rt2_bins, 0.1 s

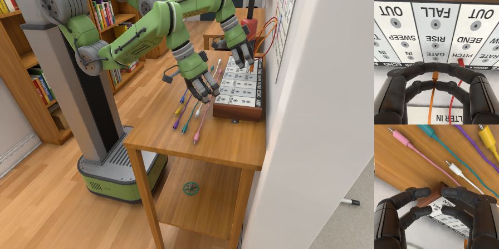R 575 -231 832, 43 4 -90, -60 76 -25, 15, tips 19 -16 130, 18 15 130, -18 15 130, -18 -16 131. L 681 4 853, 51 -2 -86, 0 100 -2, 0, tips 18 4 130, 18 -5 131, -18 -12 132, -18 5 130. Base. Camera 689 -800 1183, -25 75 -61, 96 28 -4

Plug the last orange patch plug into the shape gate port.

0 128 128 128 128 128 128 224 128 128 128 128 128 128 128 128 128 128 128 128 128 128 128 126 126 129 255 128 128 128 128 128 128 128 128 128 128 128 128 128 128 128
